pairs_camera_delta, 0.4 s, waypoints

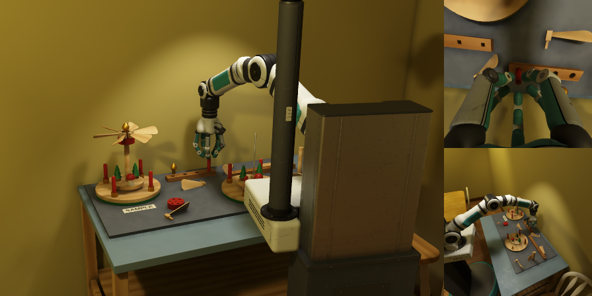R -50 21 1992, -2 95 33, -92 -15 37, 31, tips 0 -23 147, 22 -7 147, 14 19 147, -14 19 147, -23 -7 146. Base. Camera 772, 2 -95 -33

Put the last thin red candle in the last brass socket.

position x=-1 y=+22 z=+7 rotation rx=-0.1 ry=-0.1 rz=-0.3 grip=-14 thumb thumb_x=+0 thumb_y=+8 thumb_z=+0 index index_x=-9 index_y=+3 index_z=+0 middle middle_x=-4 middle_y=-6 middle_z=+0 ring ring_x=+4 ring_y=-7 ring_z=+0 little little_x=+7 little_y=+2 little_z=+0 | base forward=+0 left=+0 turn_left=+0.0
